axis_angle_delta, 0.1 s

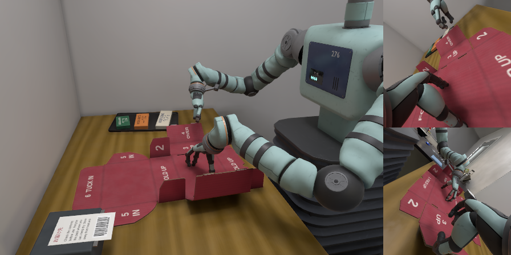R 409 -247 75, 5 13 -99, 30 94 14, 24, tips 14 14 90, 13 65 91, 5 37 63. L 448 -16 13, 2 -3 -100, -53 84 -3, 80, tips 11 10 103, 17 -80 107, 3 -85 105. Base. Camera 620 700 481, -18 -90 -40, -98 19 0

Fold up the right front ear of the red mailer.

right position: -4.0 2.5 -1.3; rotation: 0.12 0.96 0.27 0.4; gripper: 2.5; thumb: -0.1 0.0 0.0; index: 0.0 0.0 0.0; middle: 0.0 0.1 0.0
left position: -0.1 0.2 -1.0; rotation: 0.37 0.89 -0.26 0.6; gripper: 6.5; thumb: 0.1 -0.5 0.2; index: 0.0 -0.4 -0.1; middle: 0.1 0.1 0.1
base: 0.0 0.0 0.0
